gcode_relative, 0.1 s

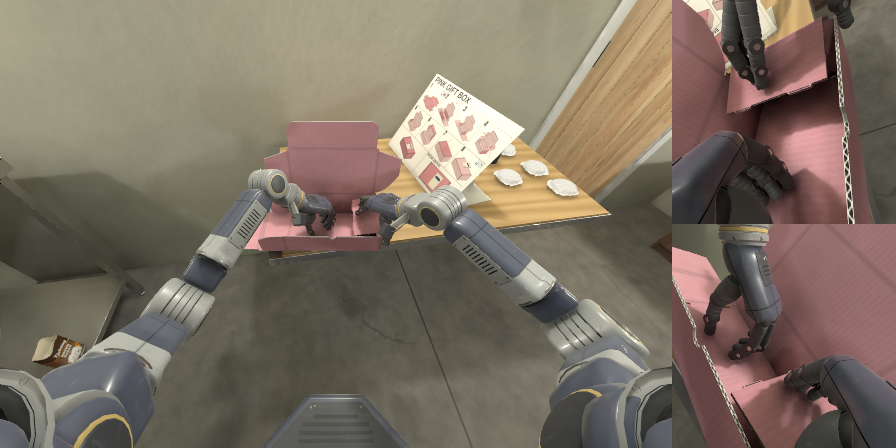R 555 -102 845, 15 10 -98, 80 57 18, 96, tips 15 -11 123, 21 105 124, 4 107 125, -12 106 121, -28 103 103. L 593 46 790, 0 0 -100, -48 88 0, 33, tips 14 -21 125, 21 -71 126, 4 -68 125, -12 -67 122, -27 -69 109. Base. Head 0 49. Camera 109 -1 1364, 66 0 -75, 0 -100 0

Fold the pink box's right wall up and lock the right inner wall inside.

T1 G91 G1 X1.4 Y-3.9 Z0.7 A0.2 B0.1 C4.2 S96.0
T2 G91 G1 X0.0 Y0.0 Z0.0 A0.0 B0.0 C0.0 S14.1
T2 M100 (thumb) 0.2 -1.0 0.0
